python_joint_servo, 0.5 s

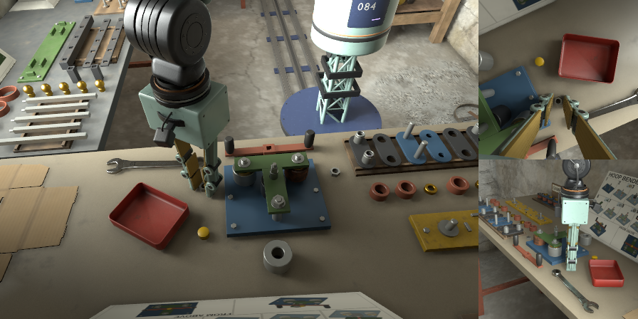R joints 37 60 80 0 39 -4, 770 -549 25, 0 0 -100, -54 -84 0, 28. Torso joints 166. Camera 1179 -469 562, -65 0 -76, 6 100 -5
arm.servo_j([0.639, 1.052, 1.402, 0.003, 0.684, -0.076])
arm.gripper.move(0.028)
torso.move(0.166)

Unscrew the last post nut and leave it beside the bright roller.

arm.servo_j([0.631, 1.006, 1.402, 0.001, 0.738, 0.093])
arm.gripper.move(0.032)
